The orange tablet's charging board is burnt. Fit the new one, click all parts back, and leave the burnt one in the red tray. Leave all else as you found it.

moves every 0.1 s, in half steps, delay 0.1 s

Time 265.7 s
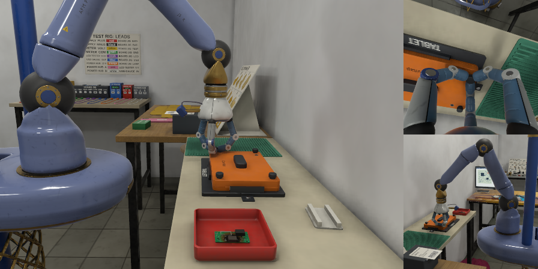C513 R509558437500600498525501597010t500487630i510507630m489505630e448441430

Rt500510495i488492491
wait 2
R500506500
R500500500t500507496i490494494m511495493
R500498500t500502499i496498498m504498498
R500496500t500500499i500500499m500500499
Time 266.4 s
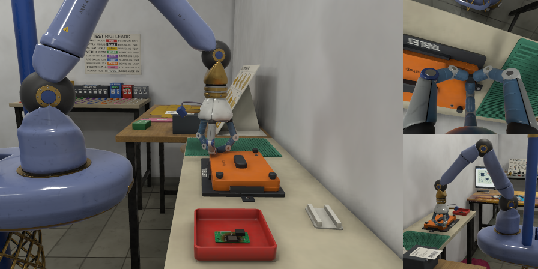C513 R509557437500600498525502597010t500486631i511507630m489506631e448441430

R500496500t500499499i501500499m499500499
R500496500i500500499m500500499
R500492500
R500488500
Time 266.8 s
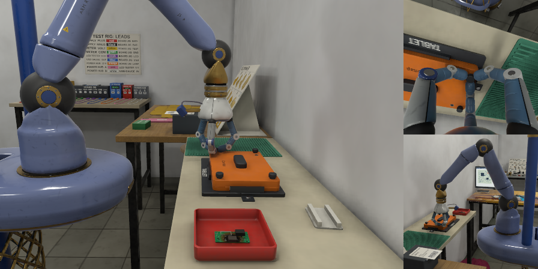C513 R509557437500600498525502597014t500485631i512508630m487506631e448441430

R500486500
R500486500t500501502i503501502m499502502
R500488500t500502503
R500492500t500503502m498502502
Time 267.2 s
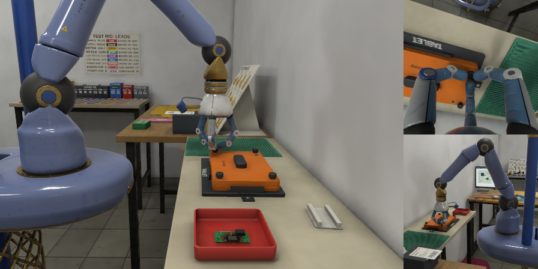C513 R509554437500600498525501597014t500485631i513508631m487507631e446440429

Rt500504501
Rt500505500
Rt500504500
Rt500505500
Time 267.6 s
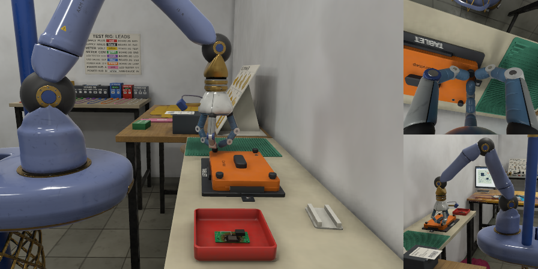C513 R509553437500600498525501597013t500490633i515509632m485508632e446440429

R500502500t500505500
R500504500t500500499m501500500
R500506500t500503497i493496497m508496496
R500508500t500502500i499499500m502499500
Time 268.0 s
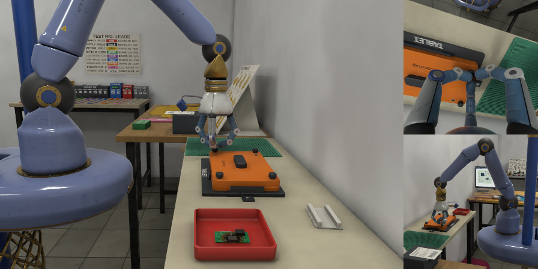C513 R509554438500600498525502597011t500494632i515509632m486508632e447441430

R500510500t500502501i497498501m504498501e503504509
R498510499i500500502m502498502
Rt500498501i500500501m500499500
Rt500501500i495497497m505497496
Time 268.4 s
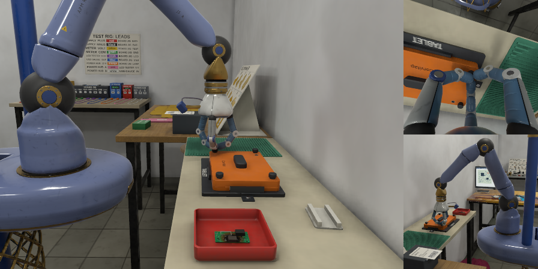C513 R509555437500600498525501597004t500497630i512507633m489507633e447441431

hold
Ri496498497m504497497
Rt500502501i495498497m505497497
R500506500t500502500i495497496m506497496
R500504500
R499492497t500502499i493496495m507496495
R499474491t500502500
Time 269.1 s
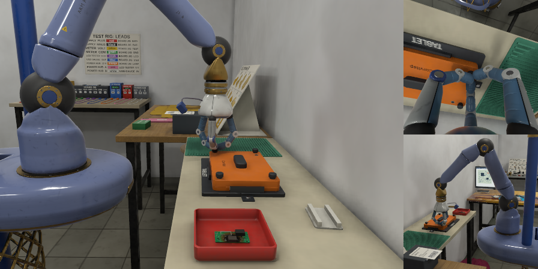C513 R509555438500600499525501597003t500498629i512506632m489506632e446441430

R497448470t500494503i500500499m501500499
R496428448502500501500t500479508i512507505m488507505
R496418429t500470509i520510507m479511507
R496416429t500476505i520512507m478512507
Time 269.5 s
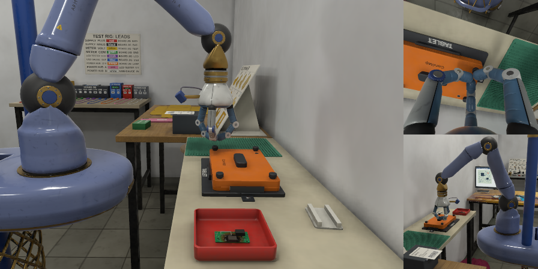C513 R509544430500600500525500597017t500486635i516509634m486509634e439437424

R495418431500500500500t500483502i513508504
R496424436
R497442451t500495500
R498462468
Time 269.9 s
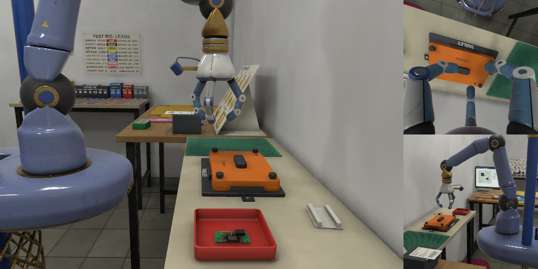C513 R508528417501600500525499597058t500465639i532519640m468519639e432435419

R499482483
hold
Rt500498501
hold
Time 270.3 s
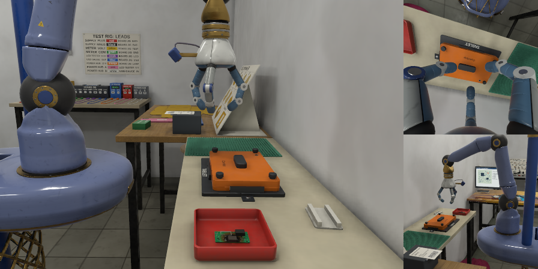C513 R508525414500600500525500597059t500463638i532519640m467519639e431435418

Rt500499501
hold
hold
hold
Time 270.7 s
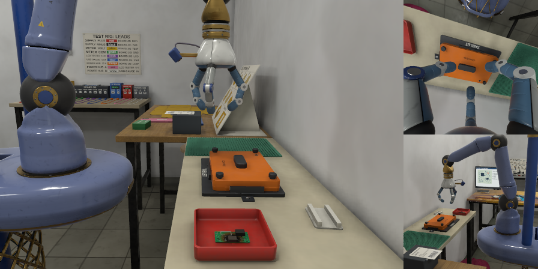C513 R508525414500600500525500597060t500462639i532519640m467519639e431435418

hold
hold
hold
hold
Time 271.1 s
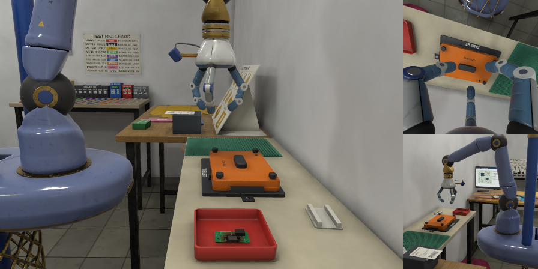C513 R508525414500600500525500597060t500462639i532519640m467519639e431435419

done
